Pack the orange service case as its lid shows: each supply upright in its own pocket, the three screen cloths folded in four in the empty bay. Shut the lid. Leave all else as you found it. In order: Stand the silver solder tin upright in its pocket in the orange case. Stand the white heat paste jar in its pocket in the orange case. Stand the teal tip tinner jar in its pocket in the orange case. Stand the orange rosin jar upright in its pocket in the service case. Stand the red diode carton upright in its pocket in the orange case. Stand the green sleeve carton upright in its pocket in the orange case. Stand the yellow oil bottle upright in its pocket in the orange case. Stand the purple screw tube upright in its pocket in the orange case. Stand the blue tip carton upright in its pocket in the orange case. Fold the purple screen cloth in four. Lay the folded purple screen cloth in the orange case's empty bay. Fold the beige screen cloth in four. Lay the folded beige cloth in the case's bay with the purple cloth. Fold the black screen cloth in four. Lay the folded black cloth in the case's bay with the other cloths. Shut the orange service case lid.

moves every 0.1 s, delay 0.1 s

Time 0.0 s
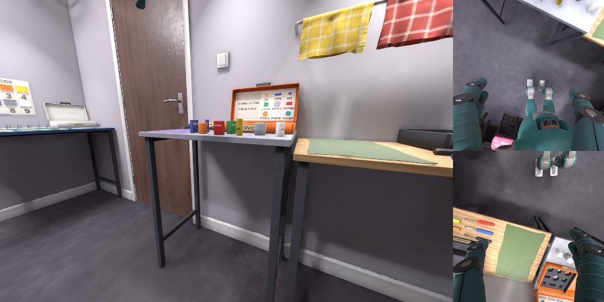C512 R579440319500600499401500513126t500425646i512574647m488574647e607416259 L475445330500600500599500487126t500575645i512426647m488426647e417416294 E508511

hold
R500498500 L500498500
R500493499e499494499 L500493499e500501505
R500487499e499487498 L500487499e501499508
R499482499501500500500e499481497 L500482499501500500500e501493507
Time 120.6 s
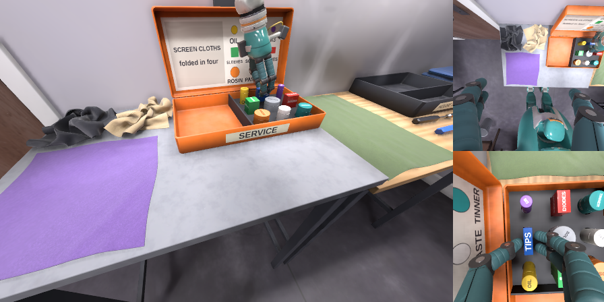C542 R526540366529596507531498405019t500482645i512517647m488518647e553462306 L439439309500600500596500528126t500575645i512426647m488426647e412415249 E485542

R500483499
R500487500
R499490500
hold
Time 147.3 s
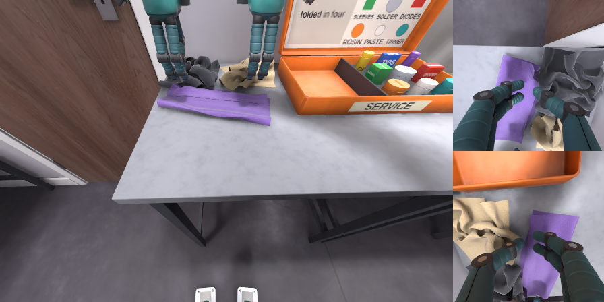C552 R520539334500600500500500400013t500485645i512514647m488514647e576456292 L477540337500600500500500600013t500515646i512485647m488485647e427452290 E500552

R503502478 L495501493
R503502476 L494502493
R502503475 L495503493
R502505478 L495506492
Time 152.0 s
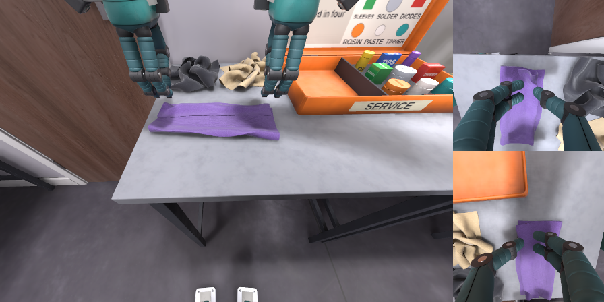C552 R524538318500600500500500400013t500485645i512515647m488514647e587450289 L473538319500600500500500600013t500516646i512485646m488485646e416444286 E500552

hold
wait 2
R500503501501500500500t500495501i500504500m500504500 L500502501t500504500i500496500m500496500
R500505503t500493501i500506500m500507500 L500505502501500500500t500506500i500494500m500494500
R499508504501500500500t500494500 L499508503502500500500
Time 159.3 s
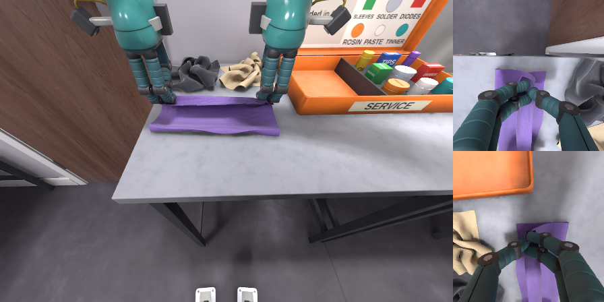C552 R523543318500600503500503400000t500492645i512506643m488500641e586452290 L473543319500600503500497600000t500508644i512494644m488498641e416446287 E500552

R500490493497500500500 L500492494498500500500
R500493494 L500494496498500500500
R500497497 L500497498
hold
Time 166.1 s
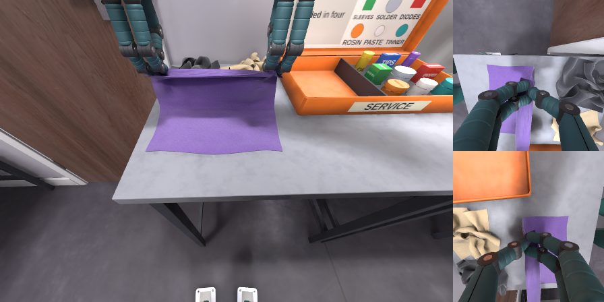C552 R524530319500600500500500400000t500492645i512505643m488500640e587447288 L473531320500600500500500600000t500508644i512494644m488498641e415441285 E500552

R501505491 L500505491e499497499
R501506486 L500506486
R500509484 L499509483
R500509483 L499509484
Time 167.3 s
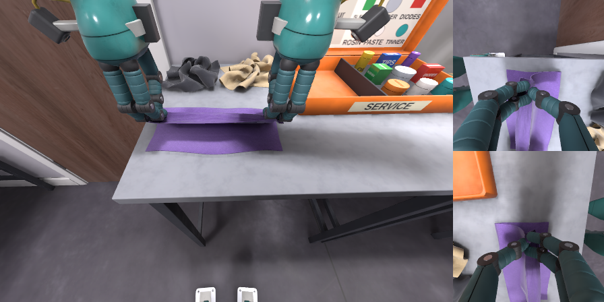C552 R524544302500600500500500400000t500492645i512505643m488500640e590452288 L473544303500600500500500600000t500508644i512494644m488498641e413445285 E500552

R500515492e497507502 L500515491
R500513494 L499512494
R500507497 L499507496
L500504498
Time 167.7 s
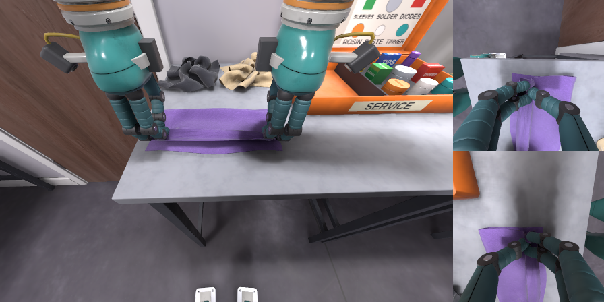C552 R524549298500600500500500400000t500492645i512505643m488500640e589454289 L473550300500600500500500600000t500508644i512494644m488498641e414448286 E500552

R500501499
hold
hold
Rt500497500i500504502m500509505 L500500499t500502500i500497502m500492504
R501500499t500484501i500517504m500520506 L500500498t500516501i500483503m500478506
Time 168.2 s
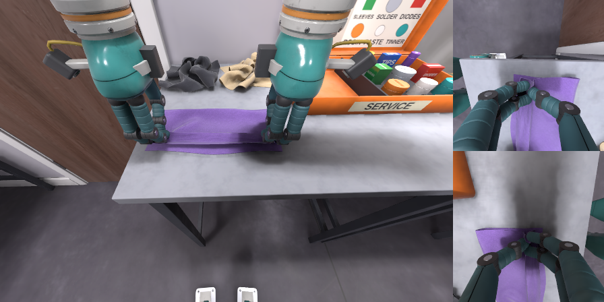C552 R524550298500600500500500400000t500492645i512506643m488500641e589454289 L473550300500600500500500600000t500508644i512494644m488498642e414448286 E500552

R500500498t500479500i500523504m500521505 L500501498t500521501i500477503m500472505
R500500498t500486500i500516502m500516502 L500500498t500515500i500484501m500484502
R500500498t500496500i500505500m500508501 L500500498t500505500i500495500m500495500
R500500498 L500500498t500499500i500501500m500501500
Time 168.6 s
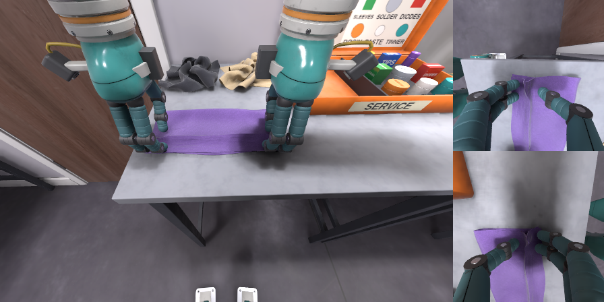C552 R524550297500600500500500400032t500474645i512525647m488521646e589454289 L473550299500600500500500600034t500526645i512475647m488475647e414448286 E500552

R500500498 Lm500502500
R500501498 L500500498
R500501498i500499500 L500500498t500499500
R500500498 L500501498
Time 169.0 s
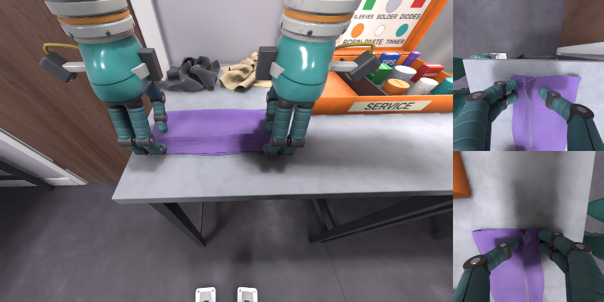C552 R524550296500600500500500400031t500476645i512524647m488523647e589454289 L473551298500600500500500600031t500525645i512477647m488477647e413448286 E500552

R500500498 L500501498
L500500498
R500500499
hold
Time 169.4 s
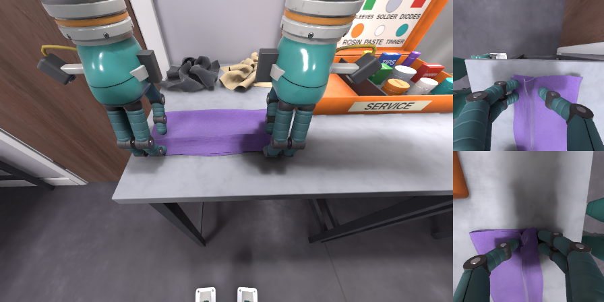C552 R524550296500600500500500400030t500476645i512523647m488523647e589454289 L473551297500600500500500600030t500524645i512477647m488477647e413448286 E500552

hold
hold
hold
R500492500 L500492500e500492498
R500484500 L500484500e499486497
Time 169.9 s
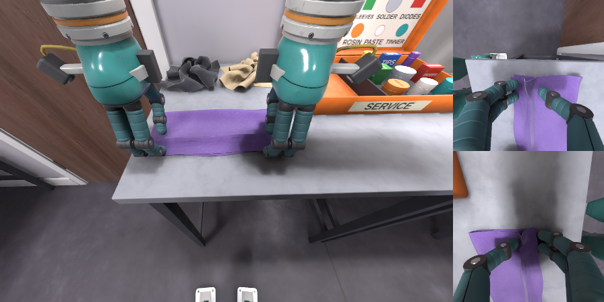C552 R524549296500600500500500400030t500476645i512523647m488523647e589454289 L473549297500600500500500600030t500524645i512477647m488477647e413447285 E500552

R500480500 L500480500
R500482499 L500482499
R499480500 L500481500
R500482500 L499483500
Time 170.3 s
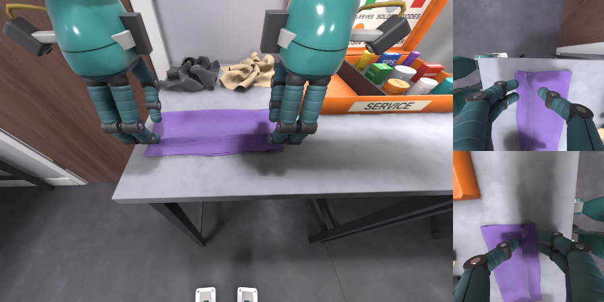C552 R524540296500600500500500400030t500476645i512523647m488523647e591448288 L473541297500600500500500600030t500524645i512477647m488477647e412441284 E500552

R500489500 L500489500
hold
hold
hold
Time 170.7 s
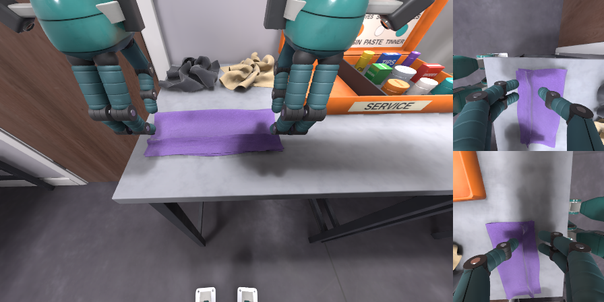C552 R524538296500600500500500400030t500476645i512523647m488523647e591447287 L473538297500600500500500600030t500524645i512477647m488477647e411440283 E500552

R500500501500496500500t500496500i500504500m500504500
R500500501500492500500
R499500502500487500500
R499500504500484500500
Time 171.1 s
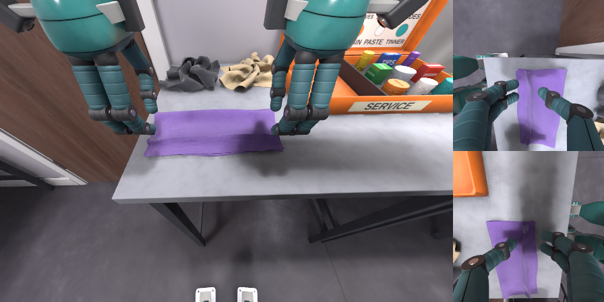C552 R524537296500600500511500401037t500472645i512527647m488526647e591447287 L473538297500600500500500600030t500524645i512477647m488477647e411440283 E500552

R499501504500482500500
R499501504500481500500
R499500504500481500500e497498501
R499500504500482500500
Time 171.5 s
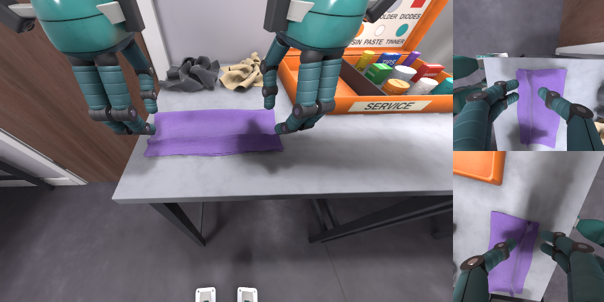C552 R524538298500600500538500408038t500472645i512527647m488527647e591447288 L473538297500600500500500600030t500524645i512477647m488477647e411440283 E500552

R499500504501482499500
R499500504501482499500
R499500504500482500500
R499500503500482500500
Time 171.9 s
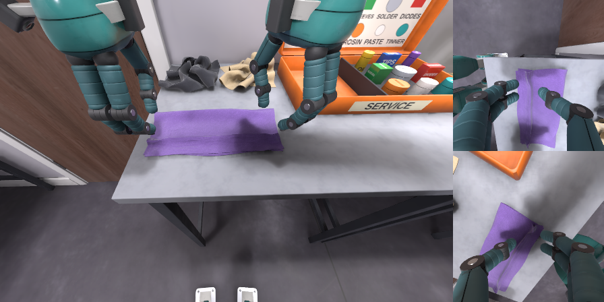C552 R523538300500600500562500421038t500472645i512527647m488527647e590447288 L473538297500600500500500600030t500524645i512477647m488477647e411440283 E500552

R499500503500481500500
R499501504500481500500
R499501504500482500500
R499501503500482500500
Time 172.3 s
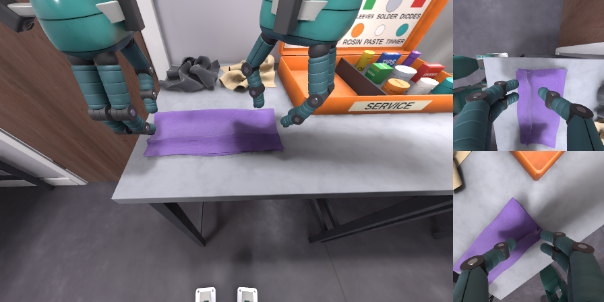C552 R523538301500600500581500441038t500472645i512527647m488527647e589448288 L473538297500600500500500600030t500524645i512477647m488477647e411440283 E500552

R499501503500482500500
R499502503500482500500
R499503504500482500500e497500501
R499504506500482500500
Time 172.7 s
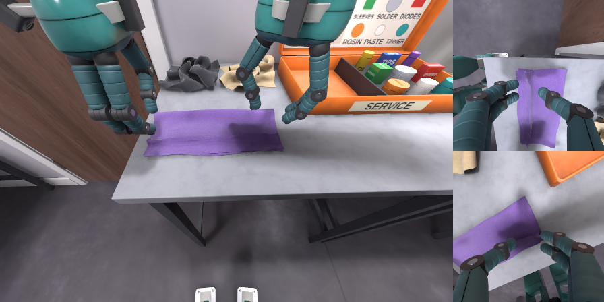C552 R523539303500600500594500466038t500472645i512527647m488527647e589449289 L473538297500600500500500600030t500524645i512477647m488477647e411440283 E500552

R498506507500482500500
R498509506500482500500
R498510505500482500500
R499510505500482500500
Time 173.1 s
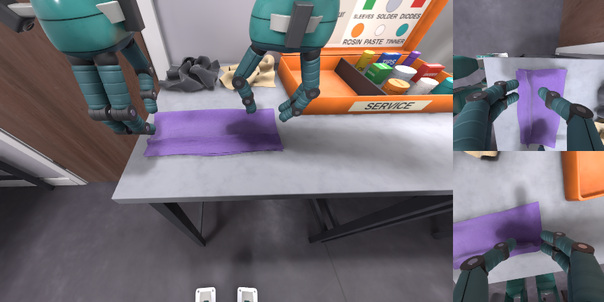C552 R522542305500600500600500492038t500472645i512527647m488527647e587451289 L473538297500600500500500600030t500524645i512477647m488477647e411440283 E500552

R500510504500488500500
R500510502501494500500
R499511501
R499511501500499500500
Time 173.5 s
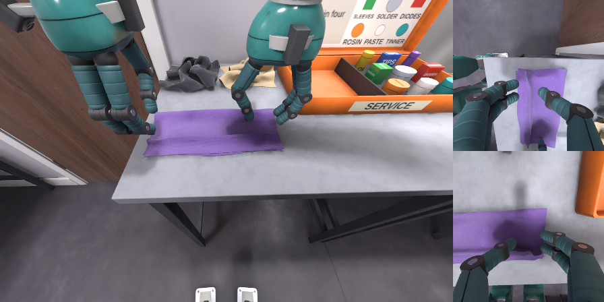C552 R521547306500600500600500505038t500472645i512527647m488527647e586454290 L473538297500600500500500600030t500524645i512477647m488477647e411440283 E500552

R500510501
R500509500
R500508500
R500506500
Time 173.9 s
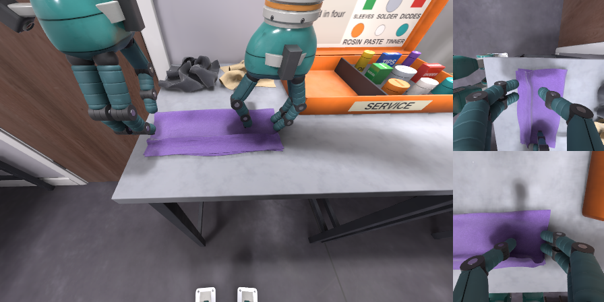C552 R521551307500600500600500505038t500472645i512527647m488527647e585457290 L473538297500600500500500600030t500524645i512477647m488477647e411440283 E500552

hold
R500503500
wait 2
Rt500505500i500495500m500496500
hold
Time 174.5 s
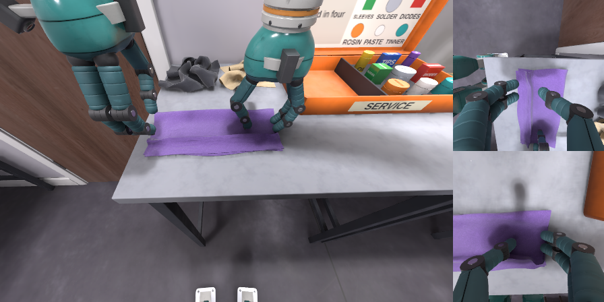C552 R521551307500600500600500505038t500472645i512527646m488527646e585457291 L473538297500600500500500600030t500524645i512477647m488477647e411440283 E500552

Rm500496500
Rt500505500i500496500m500496500
Ri500496500m500496500
Rt500505500i500496500m500496500
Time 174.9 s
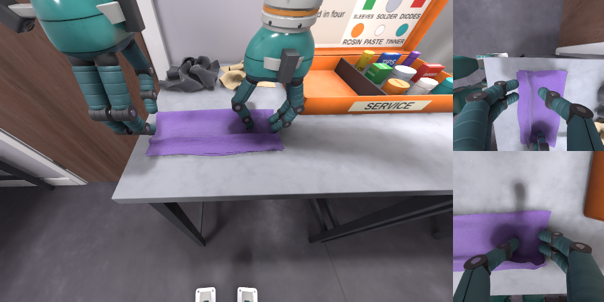C552 R521551307500600500600500505028t500478645i512522646m488523646e585457291 L473538297500600500500500600030t500524645i512477647m488477647e411440283 E500552

Rt500505500i500496500m500496500
Rt500505500i500496501m500496501
Rt500505500
Rt500505500i500496500m500496500
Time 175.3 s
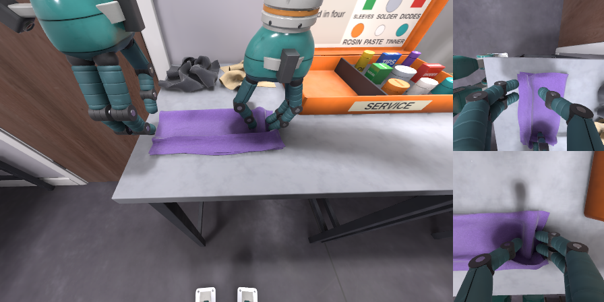C552 R521551307500600500600500505018t500483645i512518646m488519646e585457291 L473538297500600500500500600030t500524645i512477647m488477647e411440283 E500552

Rt500505500i500495500m500495500
Rt500505500i500495500
Rt500505500i500496500m500496500
Rt500505500i500495500m500496500
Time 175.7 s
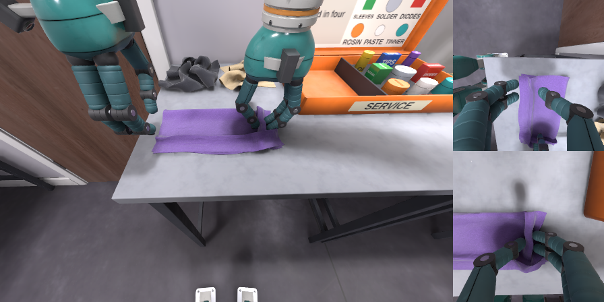C552 R521551307500600500600500505009t500488646i512514646m488514646e585457291 L473538297500600500500500600030t500524645i512477647m488477647e411440283 E500552

Rt500506500i500495500m500496500
Rt500501499i500495500m500495500
Ri500494500m500495500
Ri500494500m500499500
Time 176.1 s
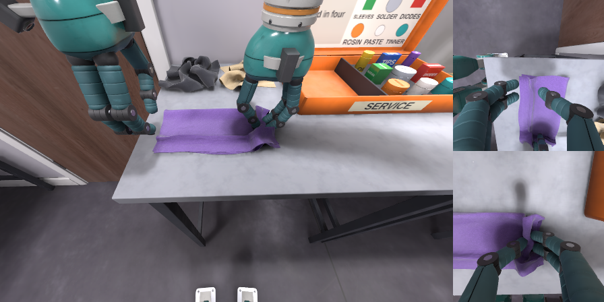C552 R521551307500600500600500505006t500489646i512511647m488513647e585457291 L473538297500600500500500600030t500524645i512477647m488477647e411440283 E500552

Ri500494499
Rt500505498i500496498m500496499
Rt500513494i500491495m500490496
Rt500521490i500485493m500484494
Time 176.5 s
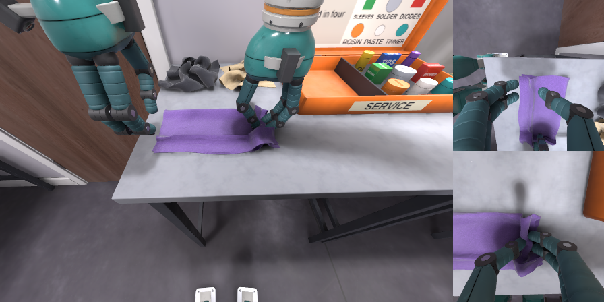C552 R521551307500600500600500505003t500489646i512507646m488511646e585457291 L473538297500600500500500600030t500524645i512477647m488477647e411440283 E500552

Rt500522489i500485493m500483493
hold
hold
hold
R500497499
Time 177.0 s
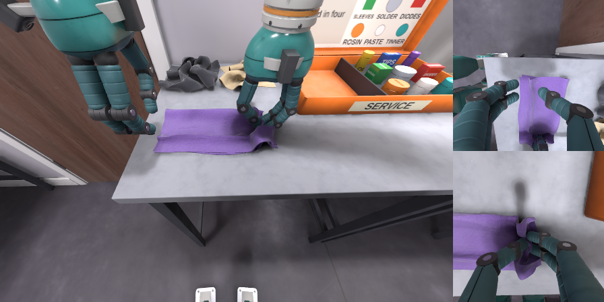C552 R521551307500600500600500505000t500492645i512505645m488507645e585457291 L473538297500600500500500600030t500524645i512477647m488477647e411440283 E500552

R498491499
R496483500
R495478500
R494476500e497483499
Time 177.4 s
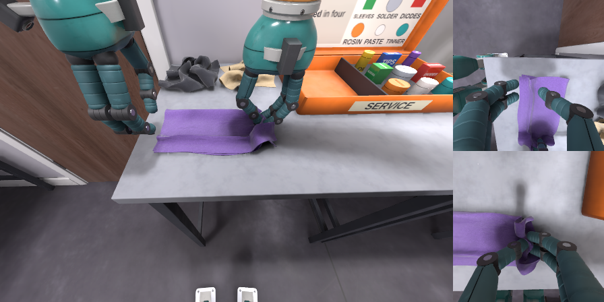C552 R520546307500600500600500505000t500492644i512506645m488507645e585454290 L473538297500600500500500600030t500524645i512477647m488477647e411439283 E500552

R494476499
R495475500
R495476500
R496476500
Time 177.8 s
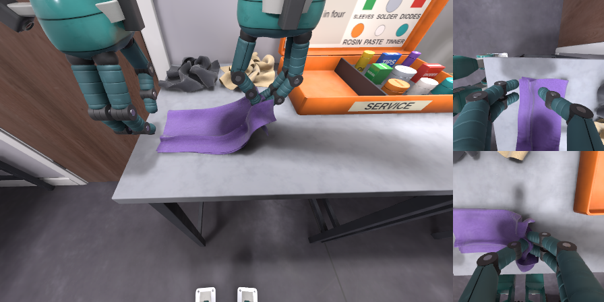C552 R518535307500600500600500505000t500492644i512506645m488507645e585447290 L473538297500600500500500600030t500524645i512477647m488477647e411440283 E500552

R496475501
R498472501499502500500
R500470501499504500500
R503467502500504500500
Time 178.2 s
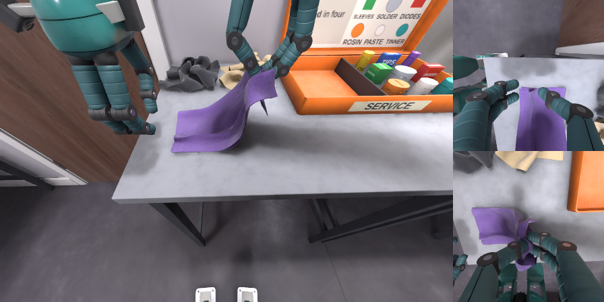C552 R516523307500600500600500503000t500492644i512506645m488507645e585441288 L473538297500600500500500600030t500524645i512477647m488477647e411440283 E500552

R505467503500504500500
R505467503500504500500e504480492
R505467503500505500500
R505466503500505499500
